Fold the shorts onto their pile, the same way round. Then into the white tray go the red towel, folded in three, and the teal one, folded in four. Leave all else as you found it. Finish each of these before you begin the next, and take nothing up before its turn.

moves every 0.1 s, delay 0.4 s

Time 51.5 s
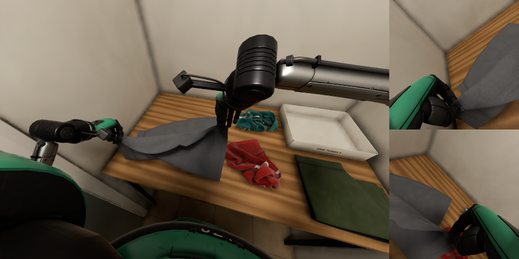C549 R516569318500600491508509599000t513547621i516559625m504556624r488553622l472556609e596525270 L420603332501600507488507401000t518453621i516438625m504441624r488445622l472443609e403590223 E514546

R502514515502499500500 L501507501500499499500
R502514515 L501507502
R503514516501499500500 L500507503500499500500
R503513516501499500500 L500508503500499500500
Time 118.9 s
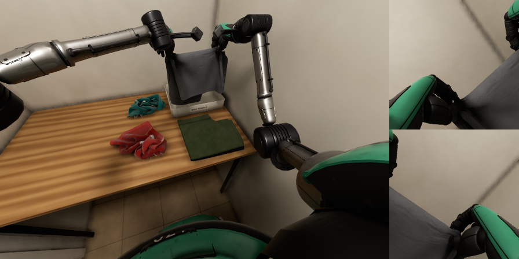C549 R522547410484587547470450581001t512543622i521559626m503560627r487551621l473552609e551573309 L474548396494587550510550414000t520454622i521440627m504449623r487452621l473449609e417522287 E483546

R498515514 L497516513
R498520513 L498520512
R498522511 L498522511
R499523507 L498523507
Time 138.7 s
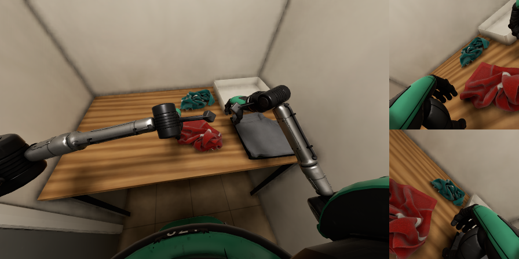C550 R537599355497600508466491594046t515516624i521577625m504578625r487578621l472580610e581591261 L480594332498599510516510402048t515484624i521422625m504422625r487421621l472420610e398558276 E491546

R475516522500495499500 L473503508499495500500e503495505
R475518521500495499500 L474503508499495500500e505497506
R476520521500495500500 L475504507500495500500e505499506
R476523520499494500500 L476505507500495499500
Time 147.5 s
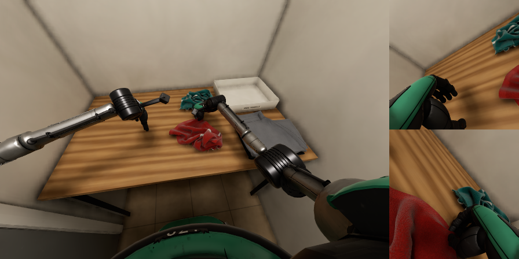C550 R504634388499600503447497584003t516542621i521560624m504560624r487559621l473560609e552583288 L447597344497600505539506408048t515484624i521422625m504422625r487421621l472420610e384554265 E491546

Rt503521490i499487495m500494498r500499500l500499500
Rt504527485i499483493m501492497
Rt504528483i499481492r500499500l500498500
Rt504529483m501492497r500499500
Rr500499500
R501506497i500480492m500492497r500499500l500499500
Ri500479492r500499500l500499500
Rt504529483m500491497r500499500l500499500
Rr500499500l500499500
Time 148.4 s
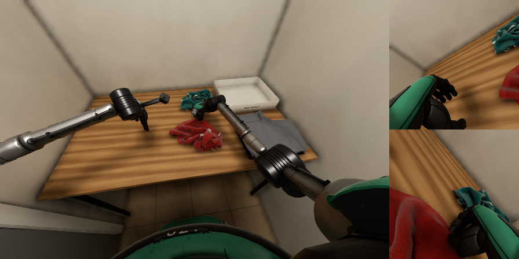C550 R504634388499600503446497584000t516545621i520560624m505557623r487556621l472558609e552583288 L447597344497600505539506408048t515484624i521422625m504422625r487421621l472420610e384554265 E491546

R501506497t505530482i500479491r500499500l500499500
Rt505531482r500499500l500499500
R500505496i497479491m501491496
Ri492481492r500499500l500499500
hold
R500506497i496478490r500499500l500499500
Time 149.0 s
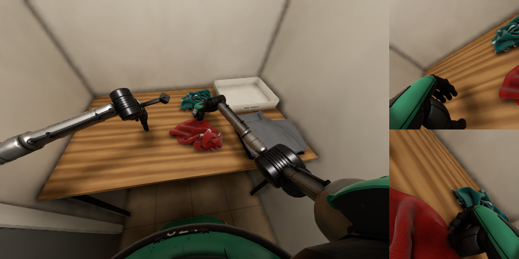C550 R504634388499600503447497584000t518545621i526558625m504555624r487554621l472556609e552583288 L447597344497600505539506408048t515484624i521422625m504422625r487421621l472420610e384554265 E491546

Rm500491496
hold
Rt503530482i495478491
Rr500499500
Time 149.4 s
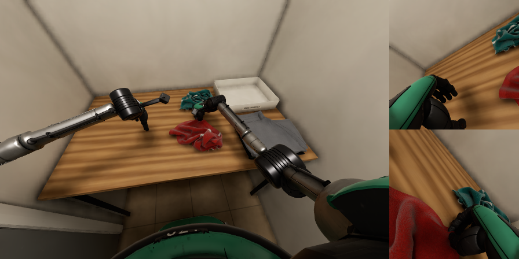C550 R504634387499600502446497584000t516547621i522559625m504555624r487553621l472555609e552583288 L447597344497600505539506408048t515484624i521422625m504422625r487421621l472420610e384554265 E491546

R500500498500500500500
Ri502476490l500499500
R502499499m502490496
R501494499
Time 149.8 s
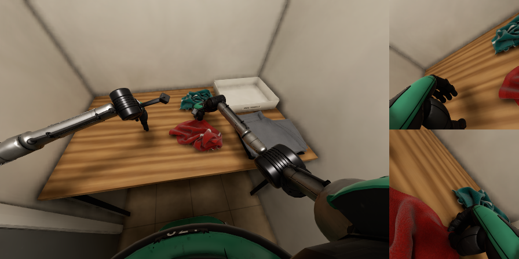C550 R504634387498600503446497584000t514547621i520559625m503555624r487553621l472555609e552583288 L447597344497600505539506408048t515484624i521422625m504422625r487421621l472420610e384554265 E491546

R502489499r500499500
R502484500t507531481i501475489
R503483501501500500500
R503484502m501489495l500499500
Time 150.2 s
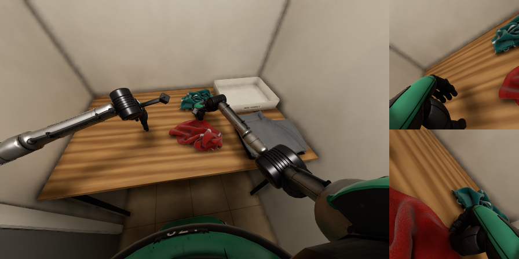C550 R504633387498600503446497584000t514546621i518560626m503556624r487552621l472554609e552583288 L447597344497600505539505408048t515484624i521422625m504422625r487421621l472420610e384554265 E491546

R503485502
R503486502501500500500
R504486502
R505486503501500501500
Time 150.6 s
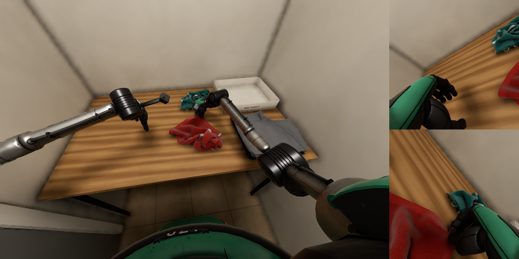C550 R506627388498600503447496584000t516546621i522559626m504556625r487551621l472554609e554582289 L447597344497600505539506408048t515484624i521422625m504422625r487421621l472420610e384554265 E491546

R506486504
R506487504
R506487504501501500500
R506487505
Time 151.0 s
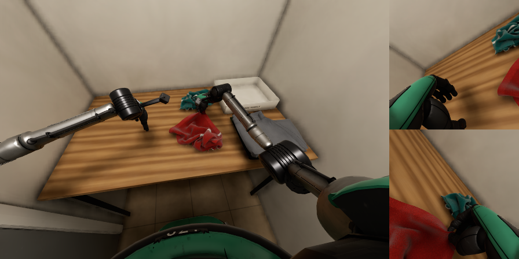C550 R508620390497600505447495584000t516546621i522559626m503556625r487551621l472553609e555581290 L447597344497600505539505408048t515484624i521422625m504422625r487421621l472420610e384554265 E491546

R507487506501501500500
R508488506
R508489505501501501500
R508488506
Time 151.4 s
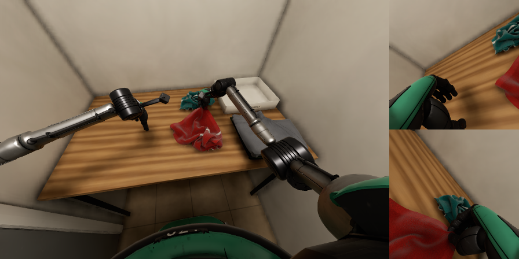C550 R511615393497600506448493585000t516546621i522559626m503556625r487551621l472553609e556579291 L447597344497600505539505408048t515484624i521422625m504422625r487421621l472420610e384554265 E491546

R509489506
R508490506501501500500
R506492505
R504495503
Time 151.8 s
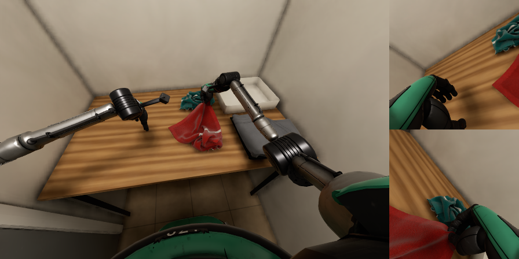C550 R514609396495600507449492585000t516546621i522559626m503556625r487551621l472553609e557576293 L447597344497600505539505408048t515484624i521422625m504422625r487421621l472420610e384554265 E491546

R503497500
hold
hold
hold
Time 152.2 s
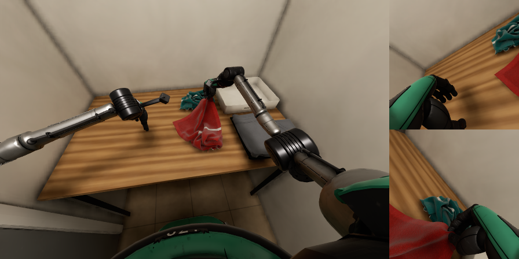C550 R518606400495600508450491586000t516546621i522559626m503556625r487551621l472553609e558574295 L447597344497600505539505408048t515484624i521422625m504422625r487421621l472420610e384554265 E491546

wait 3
R499500498
L499502500
L501504503
L504506507
L506508512500501499500
L508510515m500501500
L510512517
